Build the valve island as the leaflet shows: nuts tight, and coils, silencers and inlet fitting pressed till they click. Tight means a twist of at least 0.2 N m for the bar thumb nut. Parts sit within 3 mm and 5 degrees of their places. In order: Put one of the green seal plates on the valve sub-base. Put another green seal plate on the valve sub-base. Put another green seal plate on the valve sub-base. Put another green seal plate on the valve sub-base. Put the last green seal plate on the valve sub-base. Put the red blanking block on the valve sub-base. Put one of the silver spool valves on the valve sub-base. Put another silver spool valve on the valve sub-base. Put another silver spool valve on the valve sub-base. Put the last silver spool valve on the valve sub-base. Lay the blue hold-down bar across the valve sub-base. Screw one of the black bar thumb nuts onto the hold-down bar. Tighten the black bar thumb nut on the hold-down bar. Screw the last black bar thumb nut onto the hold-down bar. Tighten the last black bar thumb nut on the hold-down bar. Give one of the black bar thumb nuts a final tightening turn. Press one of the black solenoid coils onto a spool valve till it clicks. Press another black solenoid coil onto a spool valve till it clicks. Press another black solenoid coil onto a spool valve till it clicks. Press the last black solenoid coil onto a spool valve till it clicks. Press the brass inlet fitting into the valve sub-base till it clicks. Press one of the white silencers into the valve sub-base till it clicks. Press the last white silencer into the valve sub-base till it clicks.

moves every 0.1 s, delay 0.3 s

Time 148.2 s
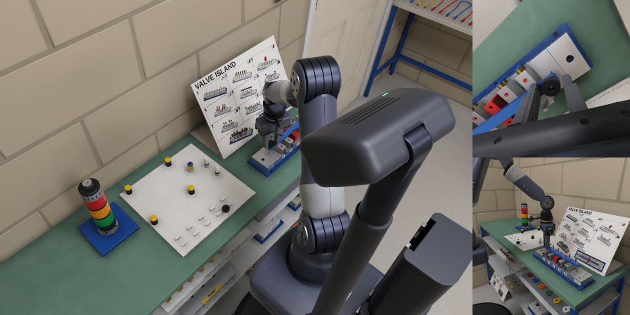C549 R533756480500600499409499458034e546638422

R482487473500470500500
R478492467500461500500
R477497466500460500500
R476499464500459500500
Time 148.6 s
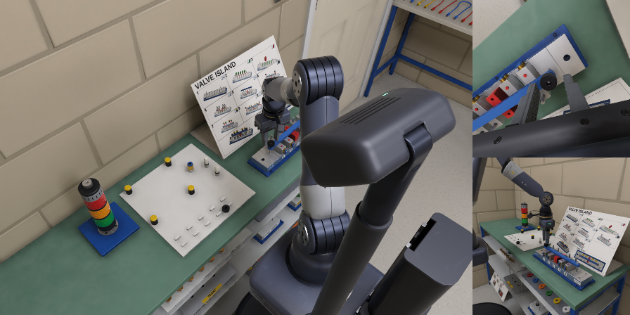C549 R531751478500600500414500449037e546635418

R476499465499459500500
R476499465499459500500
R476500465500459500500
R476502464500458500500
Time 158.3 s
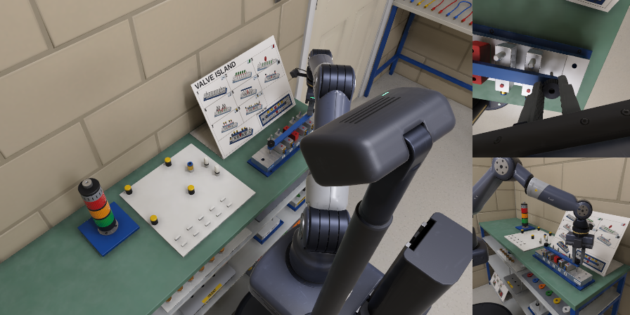C549 R572756523500600500535500594023e565660447

R501500497500556500500
R501500497500556500500
R501500496500556500500
R500500496500555500500
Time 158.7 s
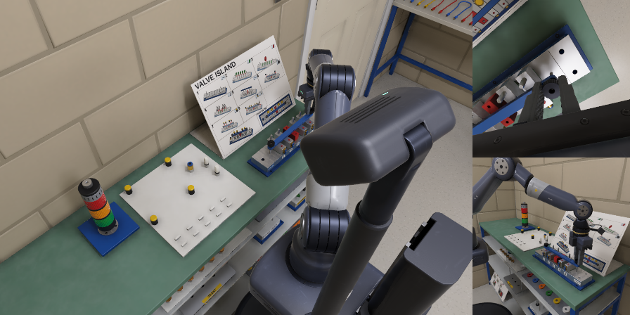C549 R572756523500600500596500527023e565661447

R500500496500556500500
R500500496500555500500
R500500496500554500500
R499500496500555501500
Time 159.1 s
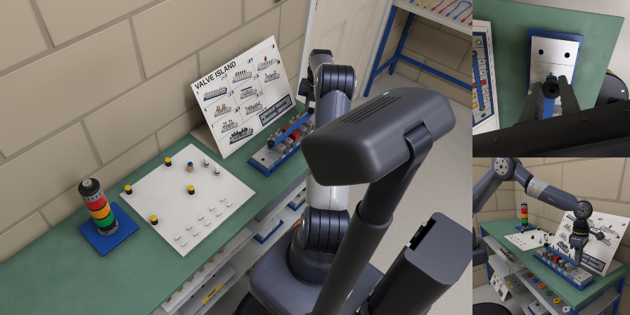C549 R573756523500600500584500446023e565661447

R499500496501555501500
R499500497501555500500
R499500497500556500500
R499500497500555500500
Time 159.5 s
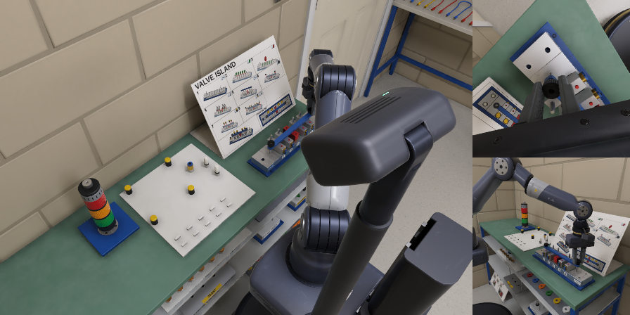C549 R573756523500600500518500402023e565660447

R499499497501556500500
R499499497501555500500
R499499498501554500500
R499499498501552500500
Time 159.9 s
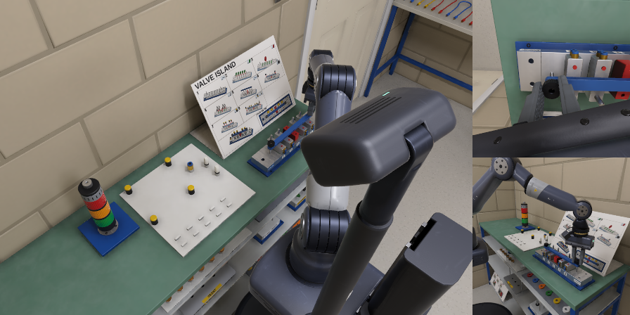C549 R573756522500600500439500421023e565660447

R499499498501532500500
hold
R500499498500502500500
hold
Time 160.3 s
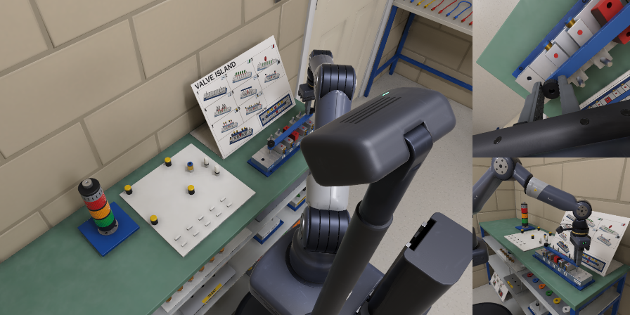C549 R573756522500600500402500479023e565660446

hold
R500499498500499500510
R500499498500499500507
R500499499
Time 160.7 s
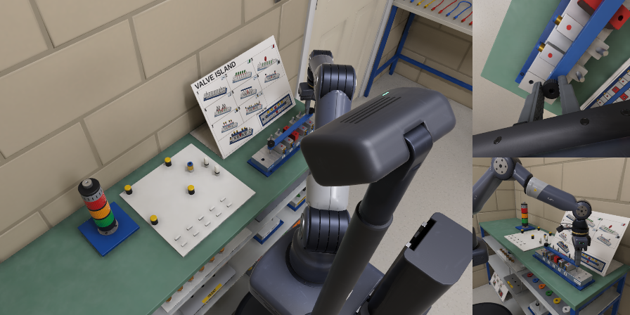C549 R573756522500600500401500489023e565660446

hold
R500499499500496500500
R500499499500477500500
R500499499500456500500
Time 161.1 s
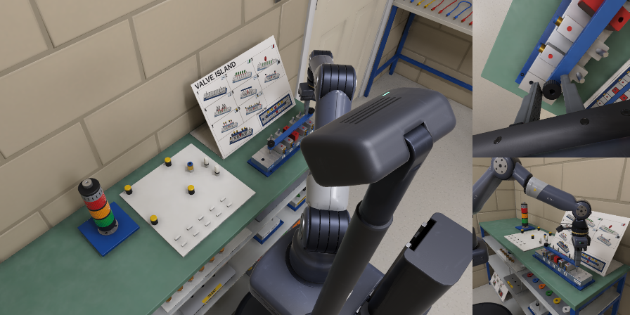C549 R573756522500600500401500489030e565660446

R500499500500445500500
R500499500500444500500
R499499499500443500500
R499499499500443500500
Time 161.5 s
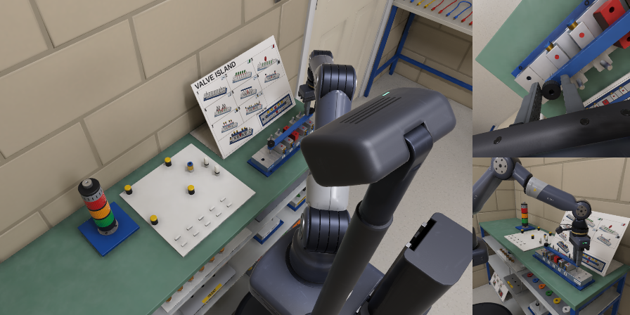C549 R573756522500600500415500448030e565660446

R500499499499444500500
R500499499499444500500
R499499499500444500500
R499499498500444500500
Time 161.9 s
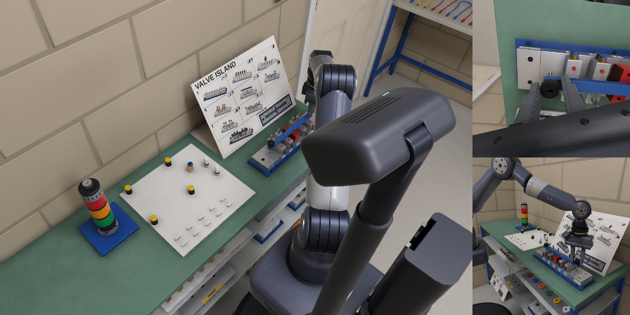C549 R573756522500600500484500401030e565660446

R500498498500443500500
R500498499500444500500
R500499500500444499500
R500499500499444499500
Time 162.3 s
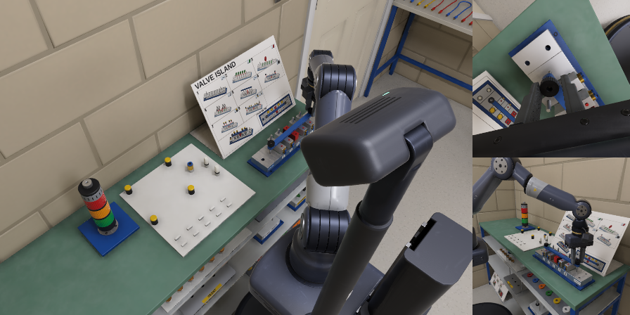C549 R572756522500600500554500416030e565660446

R500499499499444500500
R500499499500444500500
R500499499500444500500
R500499499500444500500
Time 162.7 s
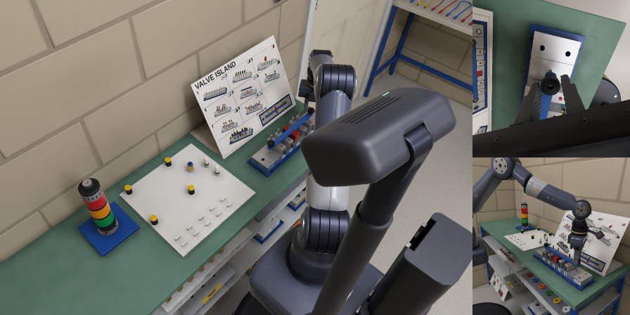C549 R572756522500600500600500496030e565660446

R500499499500443500500
R500499500500444499500
R500499500500444499500
R500499499499443500500
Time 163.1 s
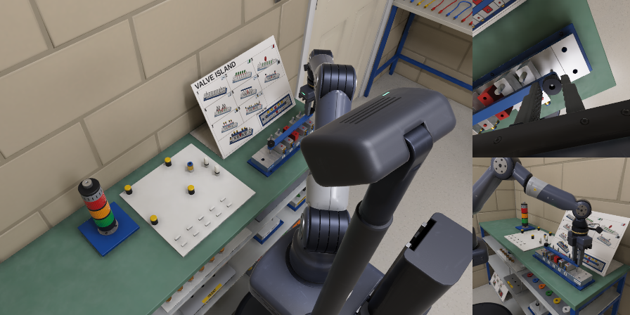C549 R572756522500600500577500564030e565660446

R500498499499443500500
R500499499500444500500
R500499499500443500500
R500499499500447500470
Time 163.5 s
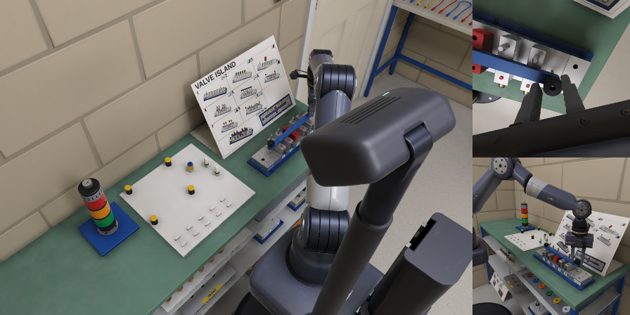C549 R573756522500600500493500600030e565660446

R500499499500466500500
hold
hold
R501499499500504499500
